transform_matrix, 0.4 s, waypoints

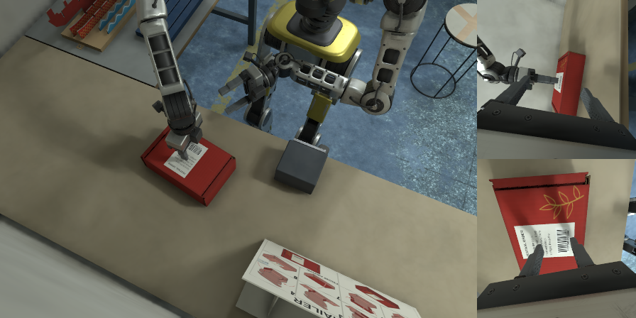R 518 -110 94, 0 0 -100, -99 -13 0, 52. L 341 -97 118, 89 -43 -14, -13 6 -99, 100. Base. Camera 836 267 990, -36 -24 -90, -53 85 -1
right matrix: 0.127 -0.992 0.003 0.518 -0.992 -0.127 0.001 -0.110 0.000 -0.003 -1.000 0.094; gripper: 0.052
left matrix: -0.433 -0.126 0.892 0.341 -0.901 0.062 -0.429 -0.097 -0.001 -0.990 -0.140 0.118; gripper: 0.100
base: 0.000 0.000 0.000

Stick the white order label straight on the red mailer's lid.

right matrix: 0.127 -0.992 -0.001 0.526 -0.992 -0.127 0.008 -0.111 -0.008 0.000 -1.000 0.169; gripper: 0.100
left matrix: -0.434 -0.124 0.892 0.341 -0.901 0.060 -0.430 -0.096 -0.001 -0.990 -0.138 0.119
